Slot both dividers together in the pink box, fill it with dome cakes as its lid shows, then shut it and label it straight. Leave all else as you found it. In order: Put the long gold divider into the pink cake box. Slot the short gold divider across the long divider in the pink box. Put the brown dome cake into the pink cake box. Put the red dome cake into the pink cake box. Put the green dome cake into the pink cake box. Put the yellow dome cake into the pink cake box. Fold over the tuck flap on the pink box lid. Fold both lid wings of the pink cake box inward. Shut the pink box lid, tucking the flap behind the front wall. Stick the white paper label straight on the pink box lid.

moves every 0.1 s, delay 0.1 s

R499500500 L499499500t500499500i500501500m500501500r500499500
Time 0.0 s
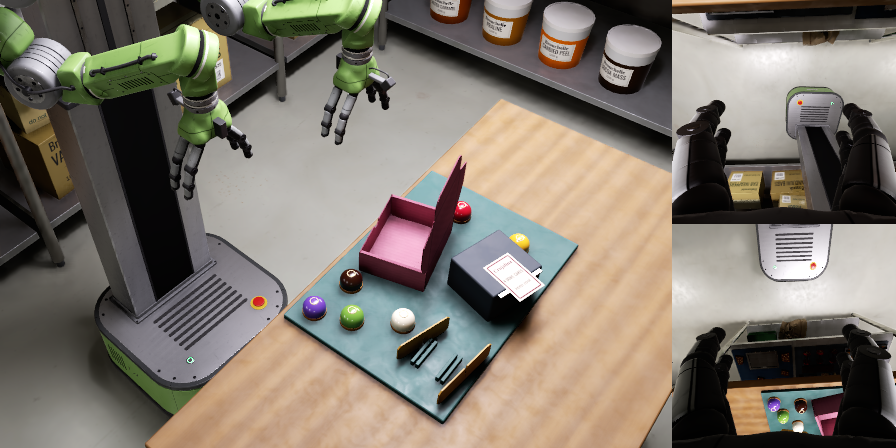C547 R443739511500600500567500574126t518426647i518574647m482574647r482426647e371697528 L512749560500600500433500426126t518574647i518426647m482426647r482574647e448707598

R500499494500496499500t500506500i500494500m500494500r500506500 L499498499500505500500t500494500i500506500m500506500r500494500
R501497483499490498500t500512500i500489500m500489500r500511500e503502501 L498497497501514499500t500488500i500512500m500512500r500488500
R502495467498482496500t500511500i500489500m500489500r500511500 L497495493502526499500t500489500i500512500m500512500r500488500
R503493452498474495500t500509499i500489499m500489499r500510499 L495493489502537499500t500491500i500511500m500511500r500489500
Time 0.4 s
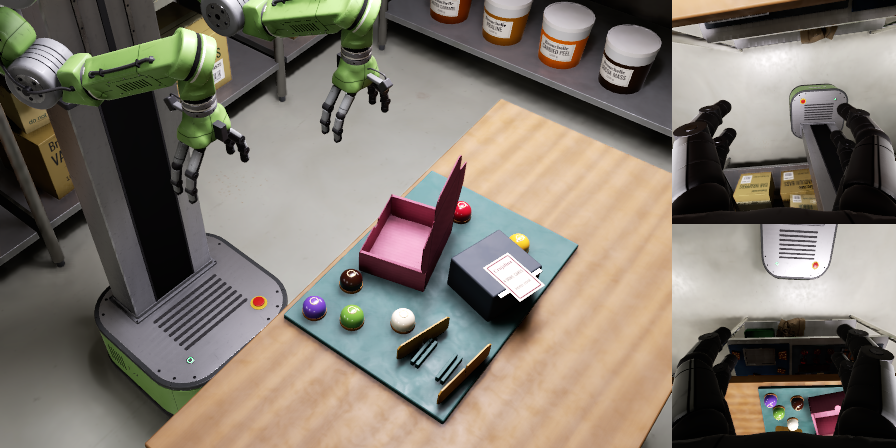C547 R444738506502600499560499580114t518435647i518565647m482565647r482435647e372698528 L511749559501600501424501436114t518565647i518435647m482435647r482565647e448707598

R503492443497468494500t500506500i500489500m500489500r500511500e518504496 L494490487502544499500t500494500i500511500m500511500r500489500e501491499
R503492440497466493500t500505500i500489500m500489500r500511500e522507490 L494490487503548498500t500495500i500511500m500511500r500489500e499489500
R503492447497471494500t500505500i500488500m500488500r500512500 L494490486503550498500t500495500i500511500m500511500r500489500e499491499
R502494461497478496500t500507500i500489500m500489500r500511500e510498492 L494490486503550498500t500493500i500511500m500511500r500489500e500494499
